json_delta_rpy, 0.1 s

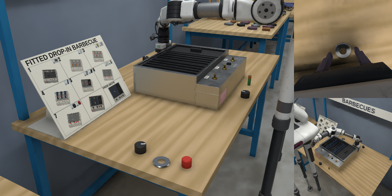R 804 -286 23, 0 1 -100, -1 -100 -1, 69. Base. Camera 84 1170 543, 45 -79 -42, -87 -49 -2

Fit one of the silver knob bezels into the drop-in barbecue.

{"arm": {"position": {"x": 0.1, "y": 0.0, "z": -3.2}}}
